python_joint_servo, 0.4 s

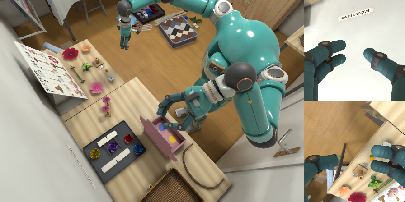R joints 88 61 -64 71 92 -98 -30, 558 -318 246, 0 0 -100, 53 85 0, 42, tips 0 -30 129, 12 29 130, -12 29 130. L joints 94 62 -27 87 63 -101 -62, 592 289 552, 74 -1 -67, 8 99 7, 26, tips 0 22 146, 12 -20 146, -12 -20 146. Torso joints 482. Base. Camera 723 433 1050, -20 -38 -90, -94 34 7
right.servo_j([1.531, 1.071, -1.117, 1.231, 1.607, -1.702, -0.521])
right.gripper.move(0.042)
right.move_thumb(0.000, -0.030, 0.129)
right.move_index(0.012, 0.029, 0.130)
right.move_middle(-0.012, 0.029, 0.130)
left.servo_j([1.637, 1.084, -0.468, 1.522, 1.095, -1.758, -1.084])
left.gripper.move(0.026)
left.move_thumb(0.000, 0.022, 0.146)
left.move_index(0.012, -0.020, 0.146)
left.move_middle(-0.012, -0.020, 0.146)
torso.move(0.482)
base.move(0.000, 0.000, 0.000)

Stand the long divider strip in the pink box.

right.servo_j([1.534, 1.074, -1.116, 1.233, 1.608, -1.703, -0.520])
right.gripper.move(0.043)
right.move_index(0.012, 0.030, 0.131)
right.move_middle(-0.012, 0.030, 0.131)
left.servo_j([1.645, 1.234, -0.594, 1.518, 1.385, -1.700, -1.195])
left.move_index(0.012, -0.021, 0.146)
left.move_middle(-0.012, -0.021, 0.146)
